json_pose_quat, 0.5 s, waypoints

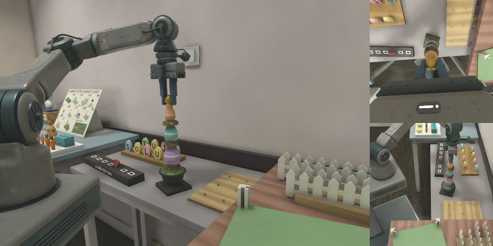R 421 -243 305, 0 0 -100, -45 -89 0, 27. Base. Camera -323 -451 381, 96 20 -19, 20 -98 -4
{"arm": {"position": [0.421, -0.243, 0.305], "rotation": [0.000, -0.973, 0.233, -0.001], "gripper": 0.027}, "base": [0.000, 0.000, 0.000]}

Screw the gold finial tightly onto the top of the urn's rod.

{"arm": {"position": [0.422, -0.244, 0.304], "rotation": [0.001, -0.973, -0.229, -0.001], "gripper": 0.037}}
